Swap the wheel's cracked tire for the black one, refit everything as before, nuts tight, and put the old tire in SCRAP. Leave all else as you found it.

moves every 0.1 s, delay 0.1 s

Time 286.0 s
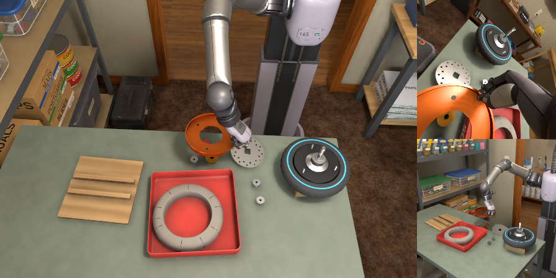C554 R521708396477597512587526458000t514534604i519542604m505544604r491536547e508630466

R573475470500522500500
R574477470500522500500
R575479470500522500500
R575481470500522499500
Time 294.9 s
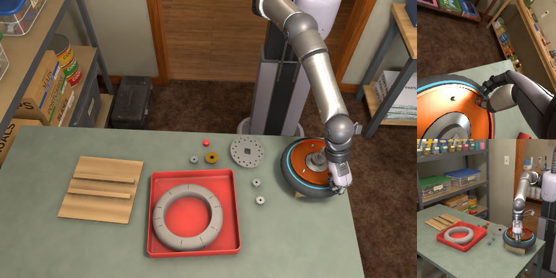C554 R588716369492597522536524410015t513526604i520554605m505553605r492533555e561645447

R479480509498498500500i500503500
R465486513498497499500
R448493519497495499500
R434499524496494498500
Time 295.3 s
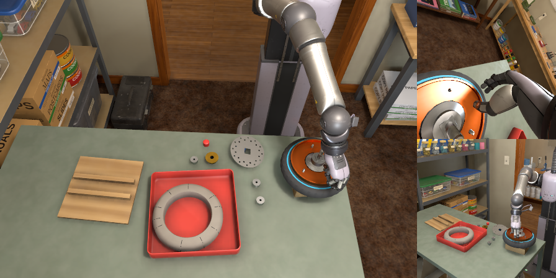C554 R583710370492597521538522410028t513519604i520561605m505560605r492533555e557637449

R425505528496493498500
R421509530495493498500
R421512530495493498500
R421514530495493498500
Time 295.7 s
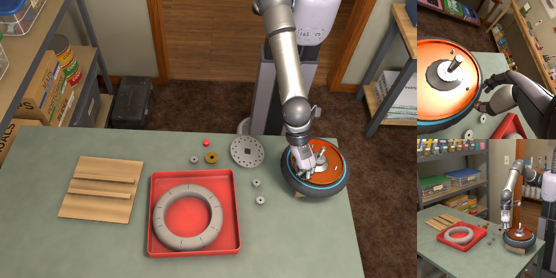C554 R561711378493598516544517412029t513519604i520561605m505560605r492533555e539628454

R421515530496493498500
R420516530496493497500
R420518530496492497500
R420519530495492497500
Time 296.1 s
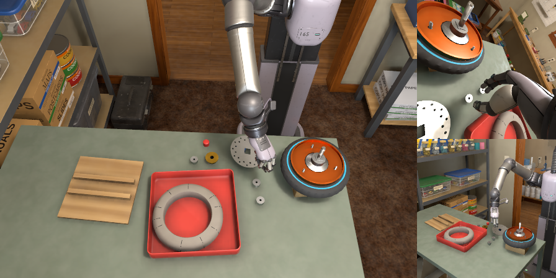C554 R535716386494599510551511415029t513519604i520561605m505560605r492533555e516628462

R421520529495493498500
R421521529495493498500
R424523528496493498500
R428523526496494498500
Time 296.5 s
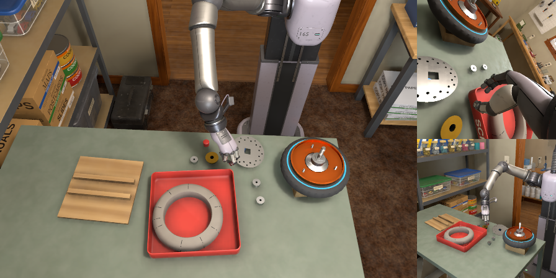C554 R510722395497600504558505419029t513519604i520561605m505560605r492533555e496638473

R442522521497495498500
R458519516498496498500
R476516510
R489512505
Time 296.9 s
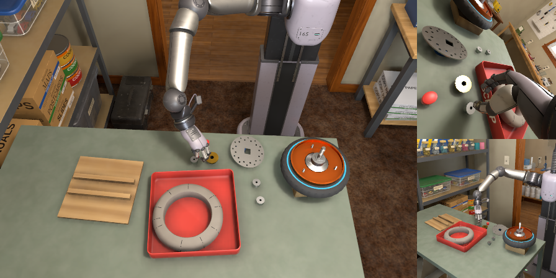C554 R490729401500600500563500423029t513519604i520561605m505560605r492533555e487650481

R497509502
R500505500
R501503500
hold
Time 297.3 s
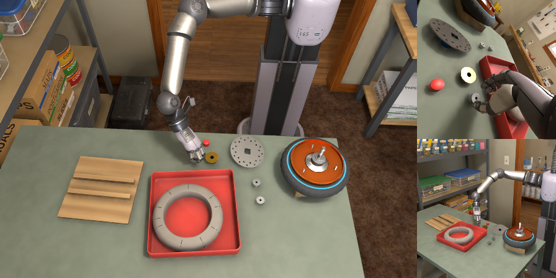C554 R487733403500600500564500423029t513519604i520561605m505560605r492533555e486653481

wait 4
R502499500
hold
hold
R500511499
R499522498t500504500i500496500m500496500
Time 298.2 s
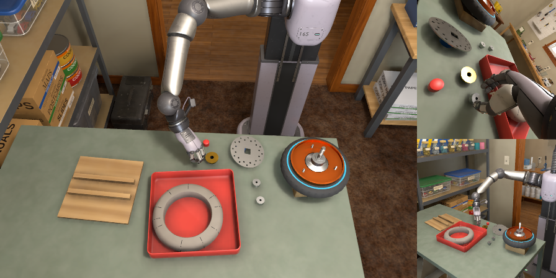C554 R487733402500600500564500423029t513519604i520561605m505560605r492533555e487653481

R499522498t500505500i500495500
R500514499i500495500m500496500
R500505500t500504500i500495500m500496500
R501501501t500503499i499498499m500499499
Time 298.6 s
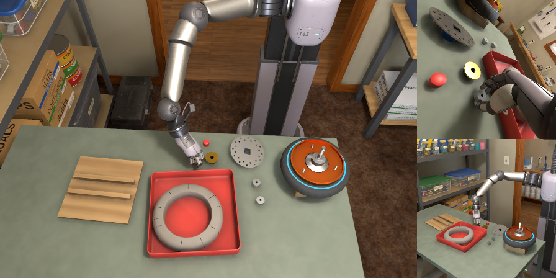C554 R486739402500600500564500423021t513522604i520556605m505556605r492533555e487657478

Rt501511497i499496498m500496498r500501498
Rt502518494i499493497m500493497r500500497
Rt502518494i499492498m500492497
Ri499491498m500491497r500500498
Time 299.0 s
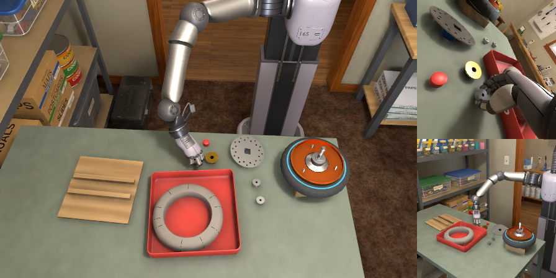C554 R486740402500600500564500423018t513525604i520555605m505555604r491534553e487657478

Rr500500498
Rr500500498
Rr500500498
hold
Rr500501498
hold
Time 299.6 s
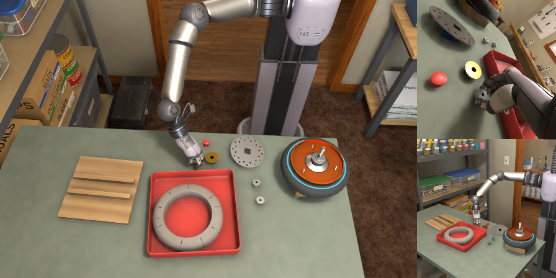C554 R486740402500600500564500423017t513525604i521555605m506555605r492534549e487657478

R501498501
R504488501500498501500r500501499
R508477501500495501500
R517467500500492500500
R526464500500491500500
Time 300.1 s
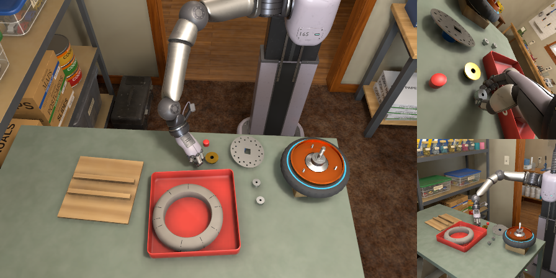C554 R487737402500600500566500425017t513525604i521555605m506555605r491535548e487655479

R537463500500489500500
R546464500500488500500
R557465500500486500500
R565466500500484500500
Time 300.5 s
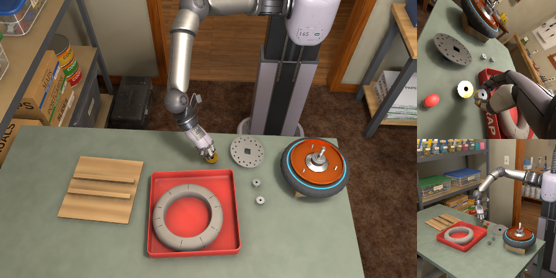C554 R497726402500600500574500432017t513525604i521555605m506555605r491536548e488648480

R572469500500483500500
R576471500500482500500
R579475500500482500500
R581477499500482500500
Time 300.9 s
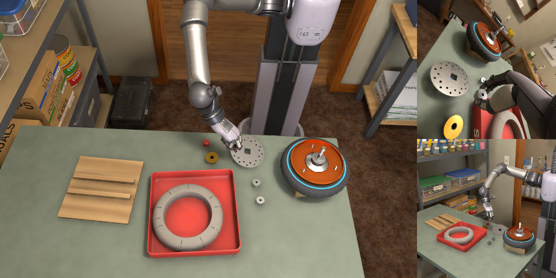C554 R518716401500600500584500446017t513525604i521555605m506555605r491536548e492640478

R582480500500483500500
R582482500500483499500
R582485500500482499500
R582487500500482499500
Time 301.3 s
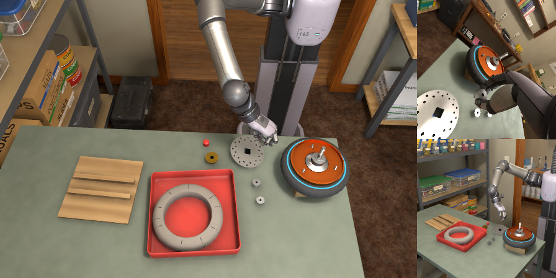C554 R543710401499600500593501463017t513525604i521555605m506555605r491536548e501634471

R580490500500483500500
R576492500500484500500
R562497501500487500500
R547501501500490499500
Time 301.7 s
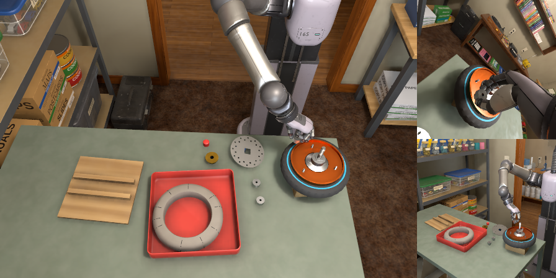C554 R568706401499600500598501482017t513525604i521555605m506555605r491536548e513632462

R528508501
R514513501
R505511501
hold
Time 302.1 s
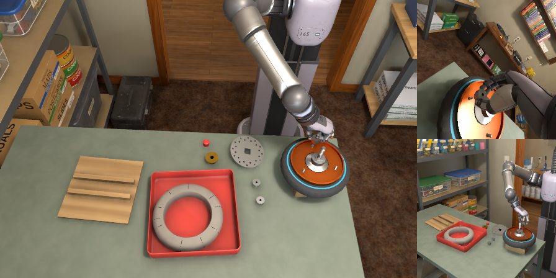C554 R580708401500600500600500490017t513525604i521555605m506555605r491536548e519634457

hold
hold
hold
Re495506500
Re488515499
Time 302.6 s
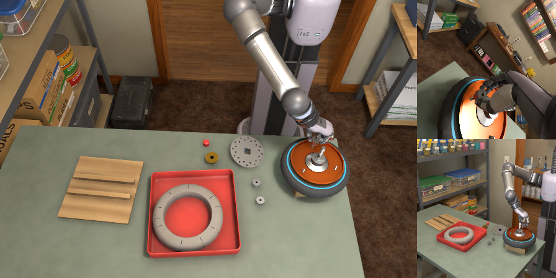C554 R580710401500600500600500490017t513525604i521555605m506555605r491536548e520635456

Re483522499
Re480528499
Re481531499
Re482534499
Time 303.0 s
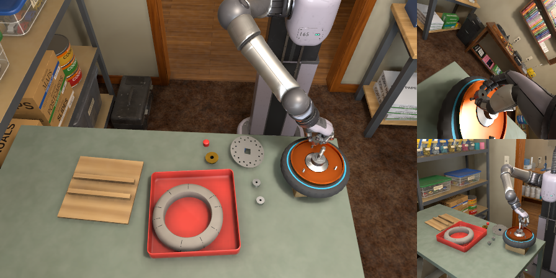C554 R580710401500600500600500491017t513525604i521555605m506555605r491536548e515640456

Re485533499
Re487535499
Re490529500
hold
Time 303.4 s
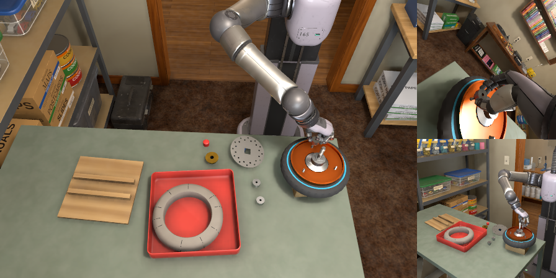C554 R580710401500600500600500491017t513525604i521554605m506555605r491536548e510650456

hold
hold
hold
hold
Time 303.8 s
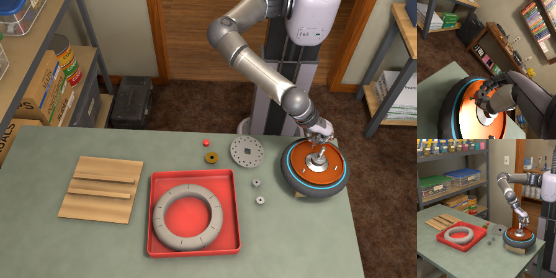C554 R580710401500600500600500490017t513525604i521554605m506555605r491536548e509655456

R501502501
R501504502
R501507502
R501507502
R501505501
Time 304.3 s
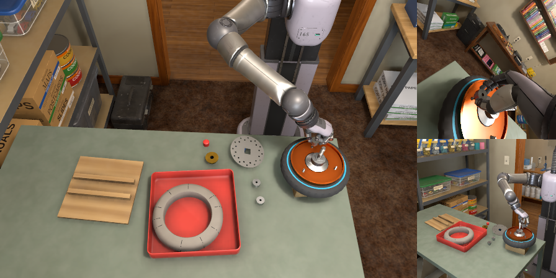C554 R580711401500600500600500490017t513525604i521554605m506555605r491536548e508655456

R501503501
hold
hold
hold
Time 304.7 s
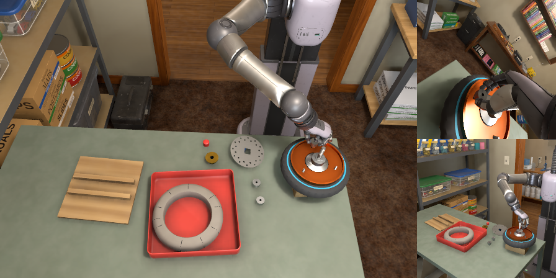C554 R580713401500600500600500490017t513525604i521554605m506555605r491536548e508656456

R502502501
R502505501500503500500
R502506501500519501500e494494505
R502504501500537501500e493475510
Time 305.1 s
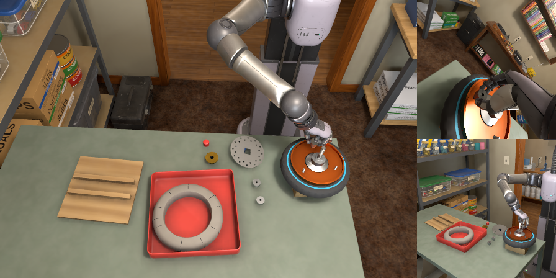C554 R580713401500600500599500490017t513525604i520554605m506555605r491536548e508656456

R502501502499548500500
R502500502499550499500
R502500502500547499500e520445507
R502500501500544499500
